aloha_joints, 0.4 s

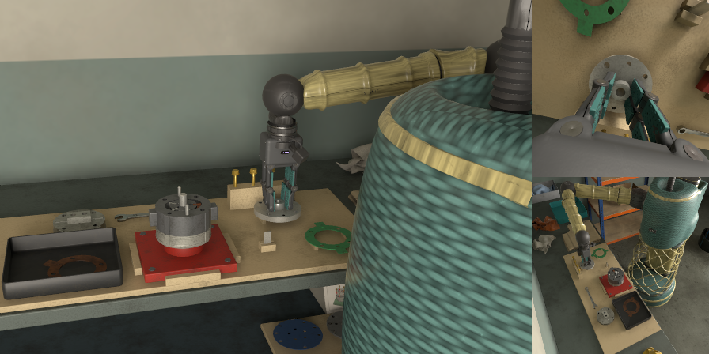R joints 102 59 75 119 92 82 -94, 642 -260 60, 1 0 -100, 45 89 1, 28. Torso joints 552. Base. Camera -247 658 642, 66 -65 -38, -69 -72 3
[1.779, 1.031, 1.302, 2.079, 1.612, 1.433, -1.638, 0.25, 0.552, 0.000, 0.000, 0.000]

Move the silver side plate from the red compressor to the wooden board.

[1.771, 1.031, 1.294, 2.078, 1.602, 1.422, -1.638, 0.00, 0.552, 0.000, 0.000, 0.000]
